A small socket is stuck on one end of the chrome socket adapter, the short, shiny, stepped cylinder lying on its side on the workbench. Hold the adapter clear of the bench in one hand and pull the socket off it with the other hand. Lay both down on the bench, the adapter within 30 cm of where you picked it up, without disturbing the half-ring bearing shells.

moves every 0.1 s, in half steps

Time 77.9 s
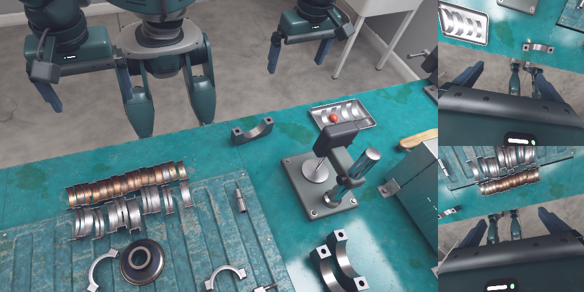C556 R449596336500600499404500471110e381552364 L551609380500600499405500469110e591573441

L500500500500500500460
L495504489500500500460
L487508473500500500460
L478514452500502500460
L474520438497502499460
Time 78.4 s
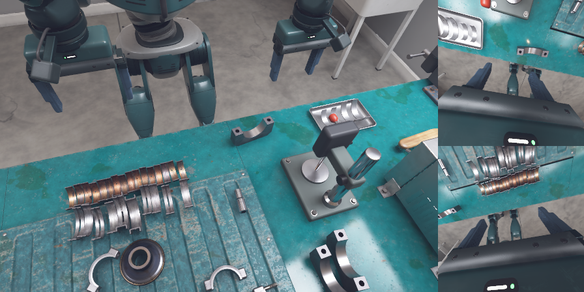C556 R449596336500600499404500471110e381552364 L548611373500600499405500470074e589573435

L468524425497502499460
L461528415497502499468
L459532409497502499500
L459534405494502499500
L460534407494502499500
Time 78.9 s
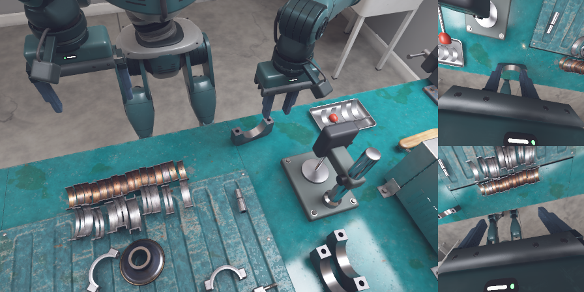C556 R449596336500600499404500471110e381552364 L538619349501600497404500472038e578575416

L457536406496504501500
L457540406496504501500
L460542407494502499500
L462544410494502499500
L462548413
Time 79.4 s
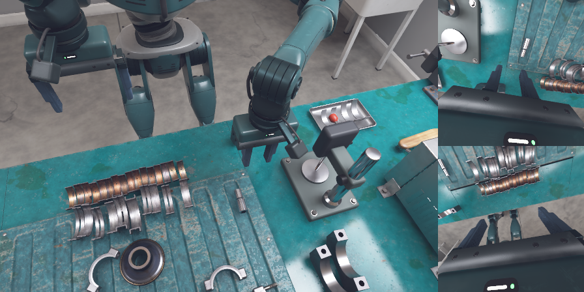C556 R449596336500600499404500471110e381552364 L528630325501600494403500474038e559579399

L467552424497502499500
L473550437
L482546454
L490540473
L496530486497500499500
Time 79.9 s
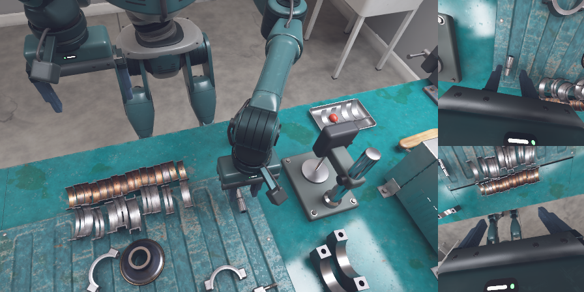C556 R449596336500600499404500471110e381552364 L522642313502600493403500475038e539585389

L498514494
L501502497
hold
hold
hold
L504514499
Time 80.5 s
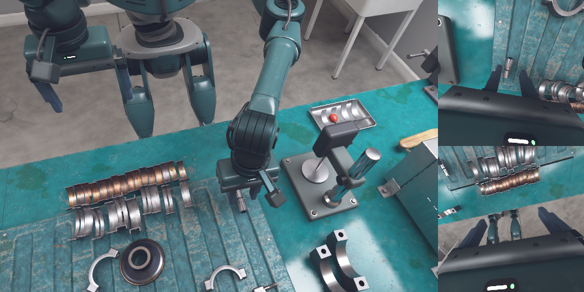C556 R449596336500600499404500471110e381552364 L522643312502600492403500475038e538586389

L506530498
L506540498
L503542498
L503538498
L502532499
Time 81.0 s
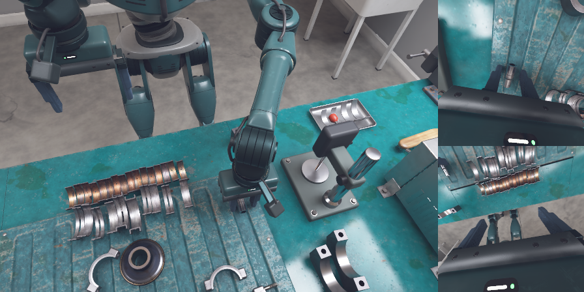C556 R449596336500600499404500471110e381552364 L524653312502600493403500475038e536591389

L502522499
L502514499
hold
hold
hold
L500504500500500500462
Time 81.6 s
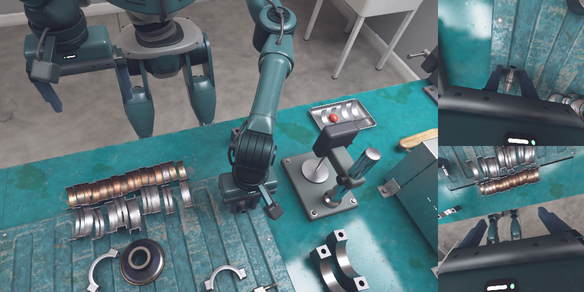C556 R449596336500600499404500471110e381552364 L524655311502600493403500475038e536593389

hold
hold
hold
hold
hold
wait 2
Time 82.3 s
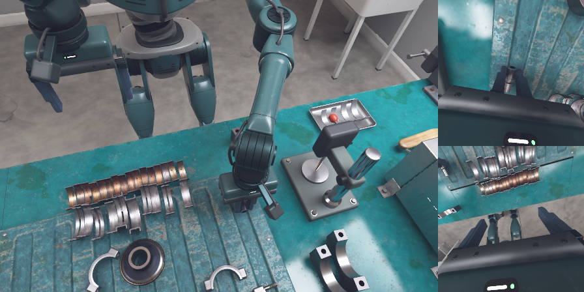C556 R449596336500600499404500471110e381552364 L524655311503600492403501475020e536593389

R511510502500500493460 L496494501
R522518505500502486460 L497482502
R530524506500504478460 L498468501499500503500
R534526509500504474460 L498460504499498506500
R539530508499504469460 L491456508497498509500
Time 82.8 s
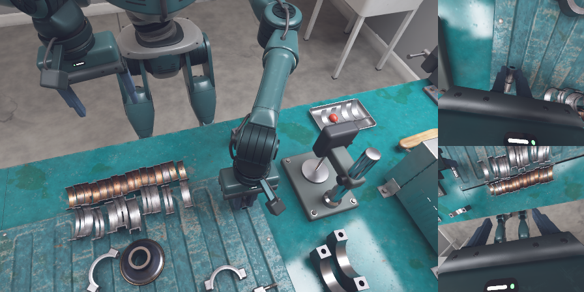C556 R455600338514599499405513473081e378556364 L523650312501600492403499475020e539590390

R543532507500504464460 L486454512494498513500
R543530507501504461460 L484452515494498516500
R540528507499504462468 L479454519494498520500
R540526507499504462500 L475458524494498520500
R540526507499504462500e473536506 L474460526493496522500
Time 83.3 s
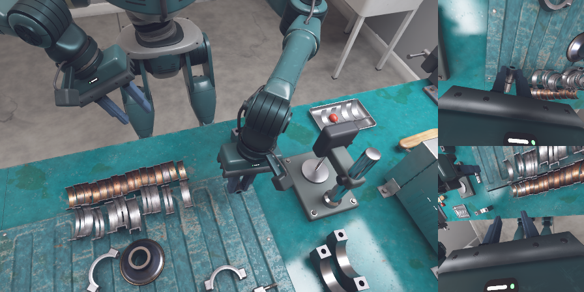C556 R467608340546589498414544476036e371566364 L518638316486598486405482473020e552586394

R540524507499504462500e474532508 L471466529493496522500
R540524507501504461500 L469470533493498522500
R542524506501504461500 L467476534494498520500
R544526505499506462500 L469480533494498520500
R544524502500506464500 L470486531495498518500e534504526
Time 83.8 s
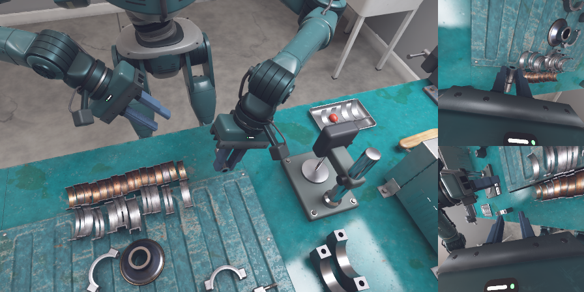C556 R478615341574567495433571479031e366576365 L510631324468592478411463473020e563588402

R545526504500504464500e504542495 L470488531495498518500
R543522503500504467500e506532494 L473490528495498515500
R541522504500504474500 L476492525496498512500
R537524502500502486500 L481498522498498508500
R535520499 L485498517497500507500
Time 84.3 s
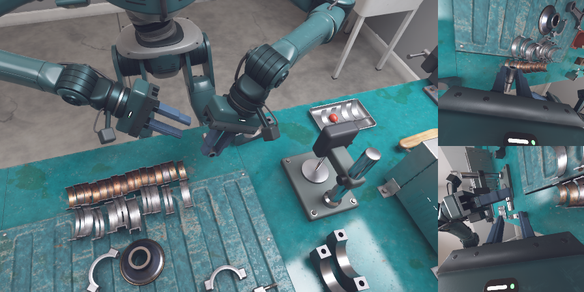C556 R489622342588547493453586481031e369585363 L503628332457586474417451473020e569589407

R521512498 L491500511
L496498505499500503500
R500500500
L500500500
hold
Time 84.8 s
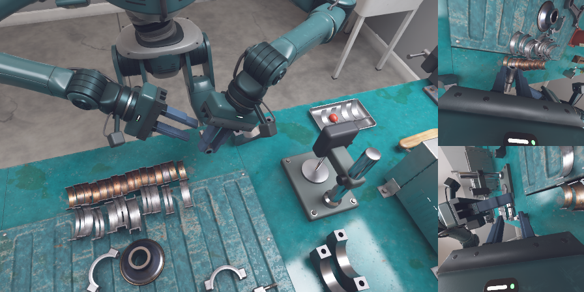C556 R492623342588546493453586481031e372585361 L502628333455585473418449473020e570590408

R503502501
R513508501
R526516500
R531520499
R529518500
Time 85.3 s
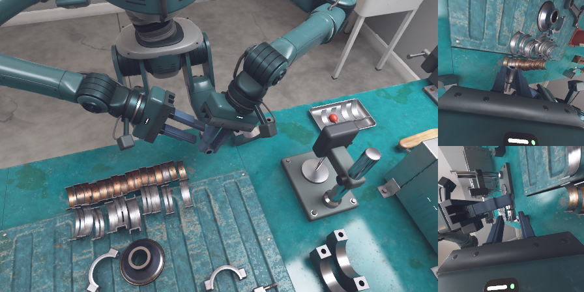C556 R497626342588547493453586480031e376586359 L502629333455585473418449473020e570590408

R522512500
R514508500
hold
R502500499
hold
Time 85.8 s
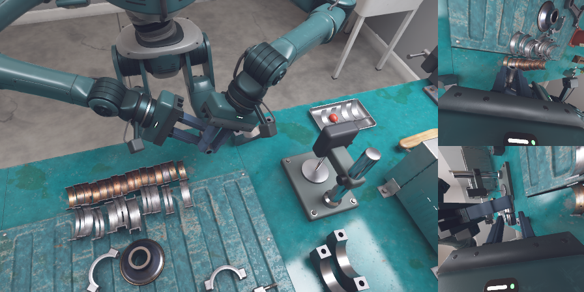C556 R500628342588547493453586481031e380587358 L502628333455585473418449474020e570590408

R500500500500500500469
R500500500
hold
hold
hold
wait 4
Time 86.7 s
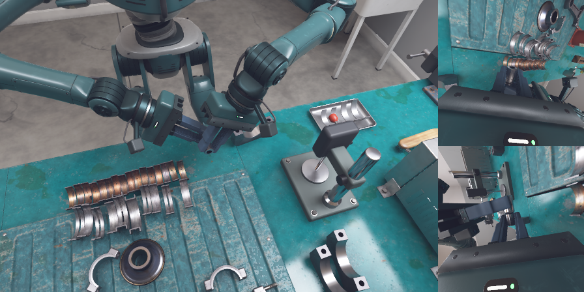C556 R500628342588547493453586481017e380587358 L502628333455585473418449474020e570590408

R499498506
R496498512
R495498515
R496500519 L504502495499498498500
R495500522 L504502492
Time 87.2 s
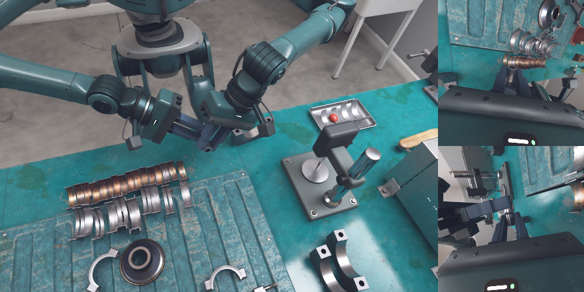C556 R499628343588547492453586481017e379587358 L501628334455586475418449473020e570590408

R493500526e491498504
R494500530e491498504
R495500532e491500504
R497500531e491504504
Re497502502
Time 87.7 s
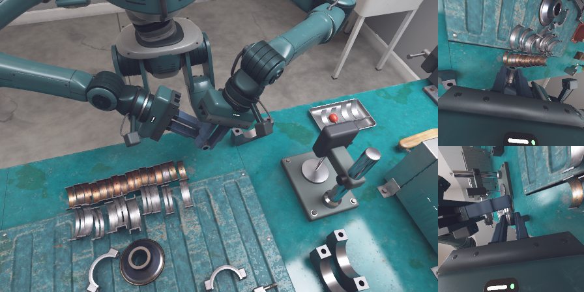C556 R498628344588547490452586481017e377588359 L500628335454586476418449474020e570590407

hold
hold
R497500531
R495500537
R495500532502496499500
R494502513
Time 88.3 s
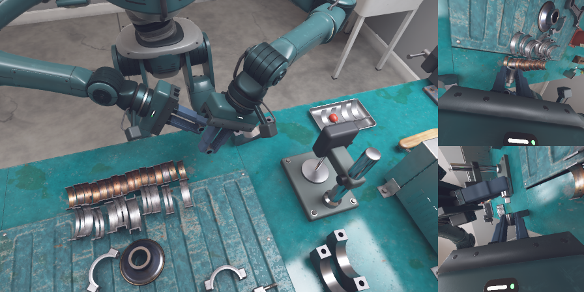C556 R497628349588546493453586481017e376589359 L502629333456586473418449473020e570589407

hold
hold
R500500500
hold
R499500503 L502498499
R499502513499500503500 L504498492
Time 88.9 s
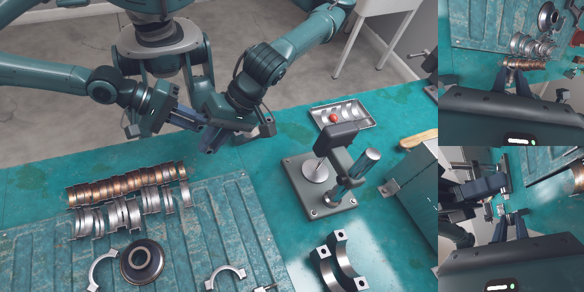C556 R497628350588546493453586481017e375589360 L502628333456586473418449473020e570589407

R498504523497498507500 L510498482501500497500
R503508522493494512500 L514500474503502493500
R505514516489490517500 L517502472503502491500
R509522511487488520500e535470484 L523504470504502488500
R509526506485486524500 L528504470505502485500
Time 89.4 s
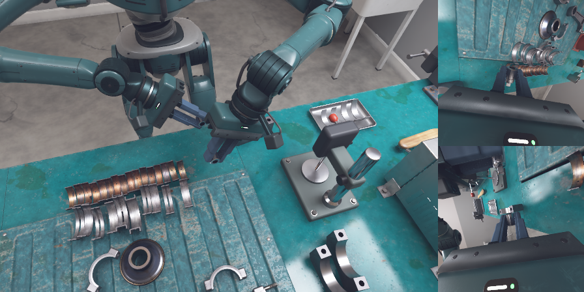C556 R498631355583556494445578472017e379587358 L506629326461589476415455473020e566588403

R509526503483486525500 L530506469506502484500
R507526500482486527500 L531510467505502482500
R504528499483486528500 L532518469506502480500
R504528499483484528500 L533522471506502480500
R503526501483484528500 L532528472507502478500
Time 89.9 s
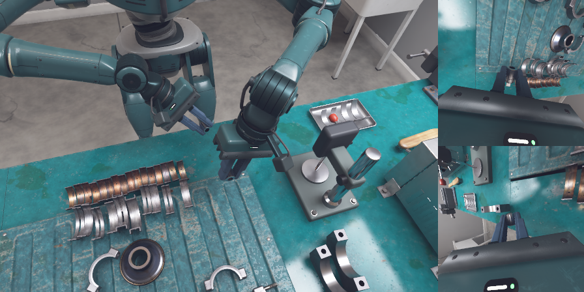C556 R500638355567574494433557452017e391579354 L514632318476595482408472473020e557585397

R502526499483484528500 L531532475507504478500
R501526497482486527500 L527536480507504478500
R501526497482486527500 L522540483506502480500
R499526498482486527500 L519542485507502481500
R499526498483486528500 L517542489506502484500
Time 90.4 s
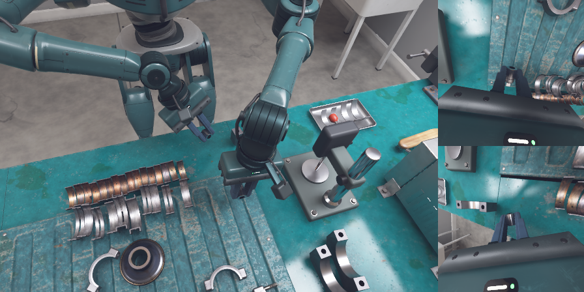C556 R500646354548587488430530435017e403574353 L522642313494599490404491474020e544586391

R498528497483486528500 L512542492505502485500
R501528497483486525500 L508540494502502489500
R498526497485488522500 L505534497
R498524497488490518500 L503530498501500497500
R499526498492492513500e531496503 L501522497
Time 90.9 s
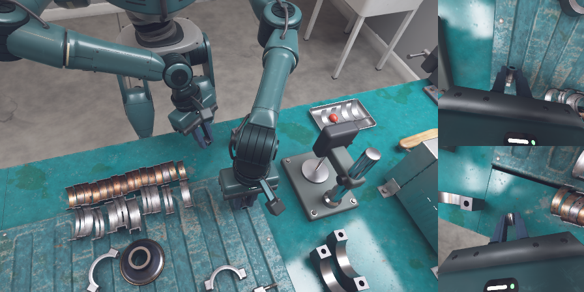C556 R499653353529593479434504425017e415572353 L524652312502600492403500475020e537590389

R502528499496496508500 L499518498
R502524499498498504500 L502514499
R502520499 L500510500
R500510500 L500504500
hold
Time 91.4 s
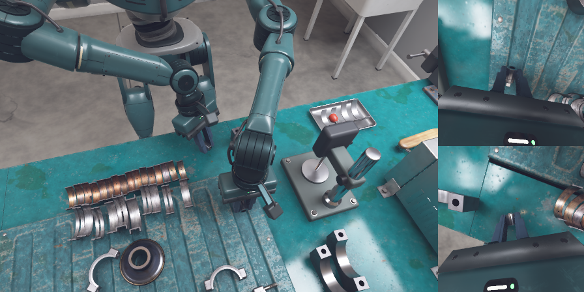C556 R499657353526594478436500423017e419573354 L524655312502600492403500475020e536592389

hold
hold
R500504500
R500502500502500499510 L500502500500500500510
R500502500502500499509
L502502499
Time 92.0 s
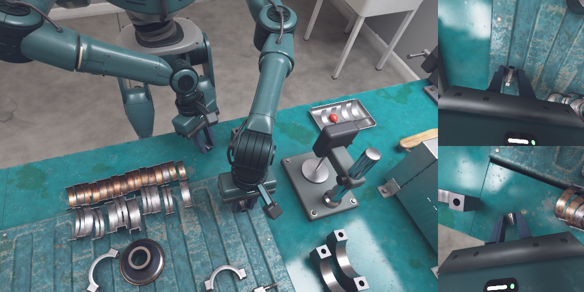C556 R500657353527594478436500423026e419573354 L524655312502600492403500475030e536592389

hold
R499498498 L502500499
R496482501 L501482502
R493462504 L500462507
R486442512 L498442516
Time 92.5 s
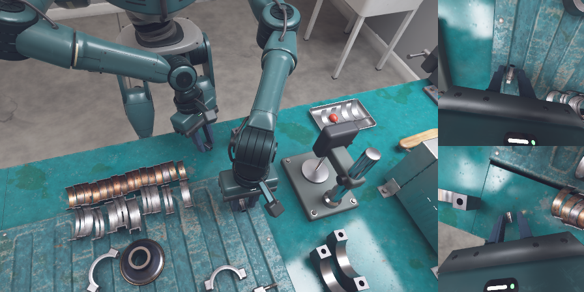C556 R499654353527594478436500423026e417571354 L524652312502600492403500475030e538590389

R480432518500500500534 L499432527500500500530
R475434521 L499432534
R472440523 L499440539
R474452522 L500454536
R478464517 L500464529
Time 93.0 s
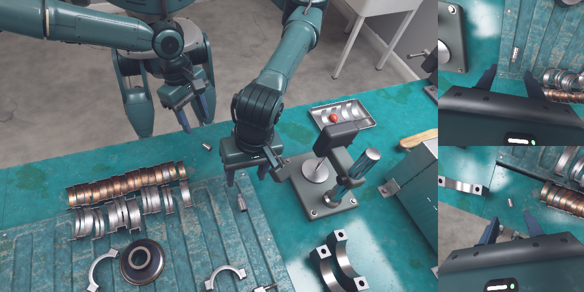C556 R492637359527594478436501423057e409561356 L523636321502600492403500475060e551581394

R488482508 L501480516
R497494502
L500502500
hold
hold
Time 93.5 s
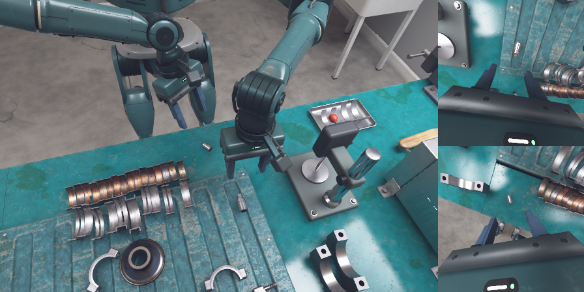C556 R491635360527594478436501423060e407560356 L523633323502600492403500475060e553580395

hold
L500500500
hold
hold
hold
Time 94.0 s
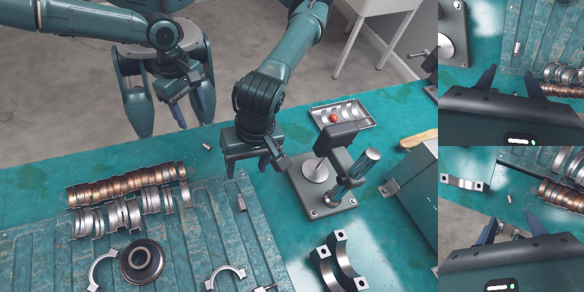C556 R491635360527594478436501423060e407560356 L523633323502600492403500475060e553580395

done
